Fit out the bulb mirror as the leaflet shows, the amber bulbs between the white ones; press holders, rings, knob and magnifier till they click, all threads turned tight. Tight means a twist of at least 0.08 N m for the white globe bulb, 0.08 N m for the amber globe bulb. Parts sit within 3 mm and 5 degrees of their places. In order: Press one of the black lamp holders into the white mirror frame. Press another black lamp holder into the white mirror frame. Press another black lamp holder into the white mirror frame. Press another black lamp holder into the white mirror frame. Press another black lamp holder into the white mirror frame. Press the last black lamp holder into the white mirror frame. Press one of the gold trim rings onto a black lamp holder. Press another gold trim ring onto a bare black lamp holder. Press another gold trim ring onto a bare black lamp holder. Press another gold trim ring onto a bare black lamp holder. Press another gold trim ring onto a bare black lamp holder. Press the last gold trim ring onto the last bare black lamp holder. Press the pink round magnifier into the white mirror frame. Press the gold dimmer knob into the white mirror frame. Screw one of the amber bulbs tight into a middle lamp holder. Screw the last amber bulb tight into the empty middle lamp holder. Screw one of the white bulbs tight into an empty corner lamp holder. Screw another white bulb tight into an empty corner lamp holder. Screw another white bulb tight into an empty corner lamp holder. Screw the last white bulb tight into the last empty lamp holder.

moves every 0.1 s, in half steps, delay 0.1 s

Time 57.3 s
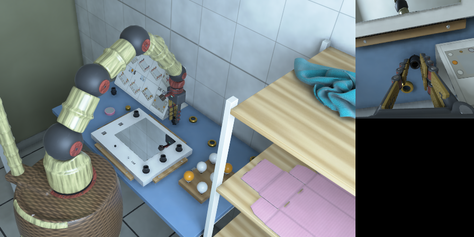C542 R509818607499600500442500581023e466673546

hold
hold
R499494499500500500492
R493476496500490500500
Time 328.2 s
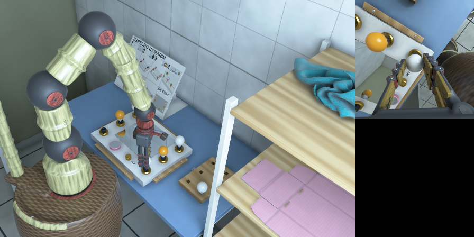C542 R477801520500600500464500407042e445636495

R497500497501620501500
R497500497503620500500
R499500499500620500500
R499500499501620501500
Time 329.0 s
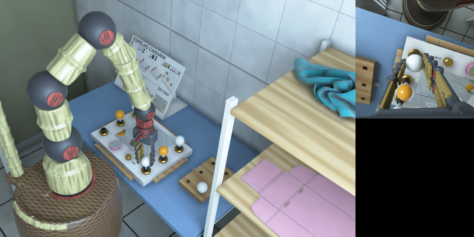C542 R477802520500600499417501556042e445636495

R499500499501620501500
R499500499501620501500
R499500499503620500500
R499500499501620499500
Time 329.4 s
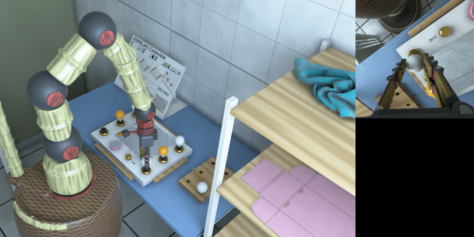C542 R477802520500600499492501600042e445636495

R499500499501620501500
R499500499501620501500
R499500499503620500500
R499500499501618499500
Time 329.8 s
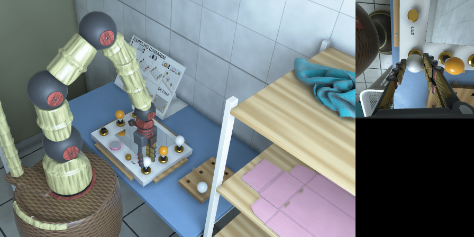C542 R477802520499600500573501569042e445636495

R499500499500618500500
R499500499501620501500
R499500499503620500500
R499500499501620499500
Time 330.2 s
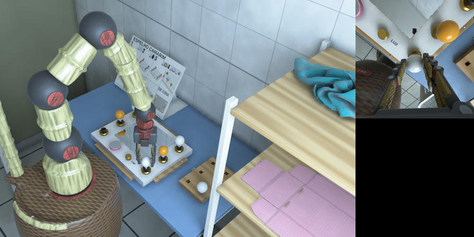C542 R477802520500600500599500486042e445636495

R499500499500592500500
R500500497500546500500
hold
hold
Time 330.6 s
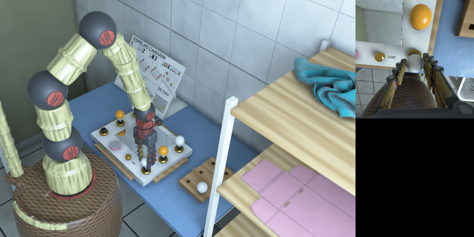C542 R477802520500600500578500437042e445636495

hold
R499500499500498500512
hold
hold
hold
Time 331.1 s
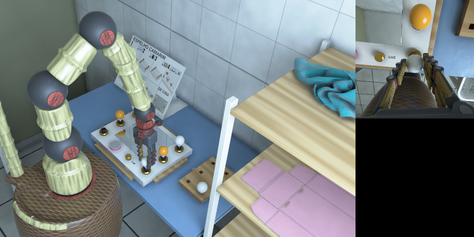C542 R477802520500600500578500437044e445636495

hold
hold
R498496496500474500500
R500496497500426500500
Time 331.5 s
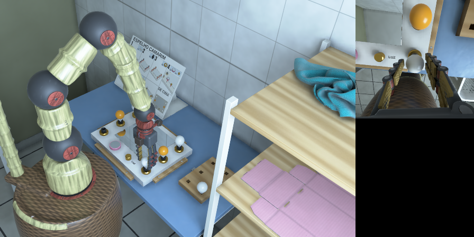C542 R477802520500600500580500439054e445637495

R499496499500392500500
R499496499500382500500
R499496499500382500500
R499498499499382499500
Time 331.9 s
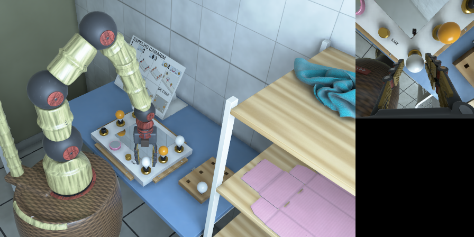C542 R477802520500600500599500513054e445636495

R499498499499382499500
R499496499500382500500
R500496497500380500500
R500498497500380500500
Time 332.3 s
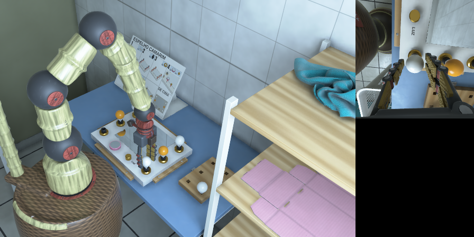C542 R477802520500600500552500585054e445636495

R500498497499382499500
R499496499499382499500
R499496499500382500500
R499498499500382500500
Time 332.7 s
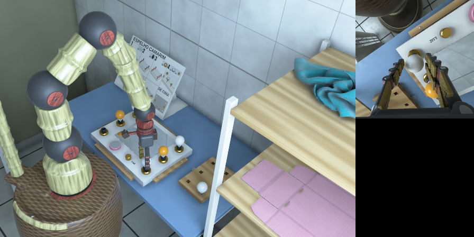C542 R477802520500600500466500594054e445636495

R500498497499382499500
R499498499499380499500
R499496499500380500500
R499496499500382500500
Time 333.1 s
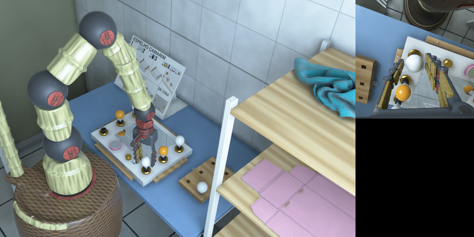C542 R476802520500600500406500533054e445636495

R501498499499382499500
R499498499499382499500
R499498499500382500500
R499496499500380500500
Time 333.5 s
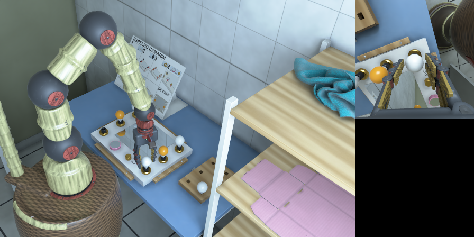C542 R477802520500600499415500448054e445636495

R500496497500380500500
R499498499500382500500
R499498499500382500500
R499498499500382497500
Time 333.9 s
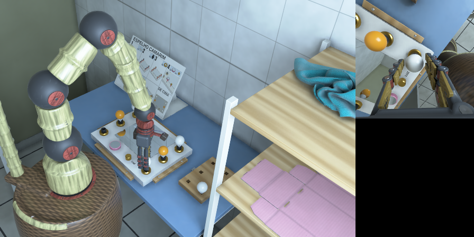C542 R477802520499600500487500401054e446636495

R499496499501408499500
R499496499500456500500
R500498497500488500500
R499498499
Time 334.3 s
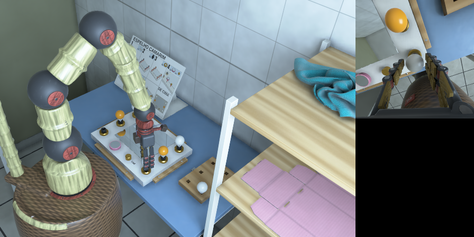C542 R477802520500600500540500408054e445636495

hold
R499496499500502500484
hold
hold
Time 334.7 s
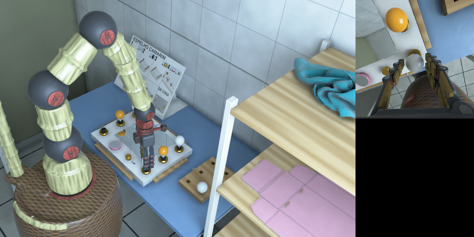C542 R477802520500600500540500408054e445636495

hold
hold
hold
hold
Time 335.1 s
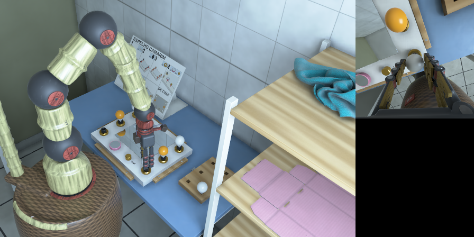C542 R477802520500600500539500408043e445636495

hold
R499498499500526500500
R499500499500572500496
R500500497500606500500
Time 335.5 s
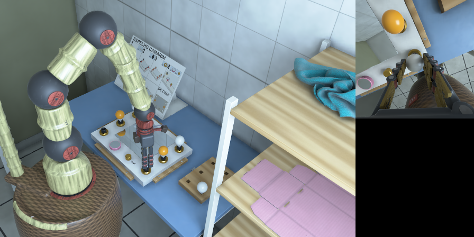C542 R477802520500600500525500403042e445636495

R500500497501616501500
R500500497501618501500
R499500499500618500500
R499502499500618500500
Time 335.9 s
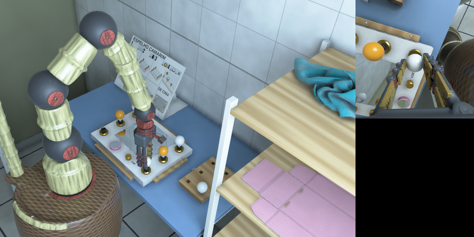C542 R477802520500600500443500418042e446636495

R499502499501618501500
R500500497503618500500
R498500496500618500500
R497500497500618500500
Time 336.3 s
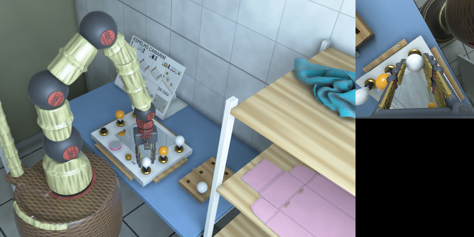C542 R477802520500600500400500491042e446636495

R497500497500618500500
R497500497501618501500
R497502497501618501500
R497502497501618501500
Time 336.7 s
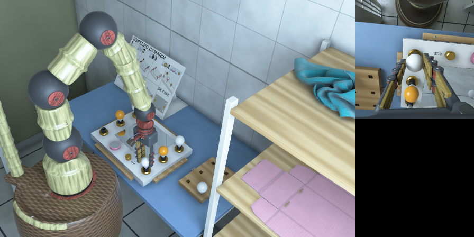C542 R477802520500600500430500572042e446636495

R499500499500618500500
R499500499500618500500
R499502499503618500500
R497500497503618500500
